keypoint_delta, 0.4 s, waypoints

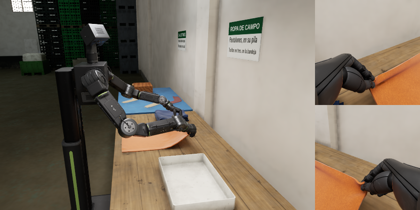R 195 569 1322, -2 81 58, 94 -17 28, 0, tips 13 36 105, 18 45 106, 2 43 107, -10 39 102, -23 39 92. L 155 570 1582, 15 82 -55, -99 17 -1, 0, tips 12 -31 105, 19 -43 106, 6 -42 106, -11 -38 103, -24 -39 92. Base. Camera 1470, 0 28 96, 100 1 0

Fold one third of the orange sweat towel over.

R490490499500501499499501499t504533481i499479491m503487493r500500500l500500500 L489490498502501501502501501t505465481i496520490m498511494r500499500l500500500 B500500500
